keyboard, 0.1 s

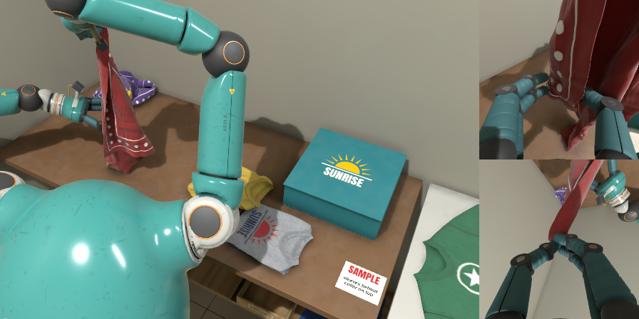R -319 432 908, -12 61 79, -84 36 -41, 0, tips 0 -6 145, 12 -1 145, -12 5 148. L -337 736 972, 95 32 5, 5 0 -100, 32, tips 0 25 146, 12 -25 147, -12 -24 146. Base. Camera 897, 0 68 74, 100 0 0

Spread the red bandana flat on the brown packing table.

-
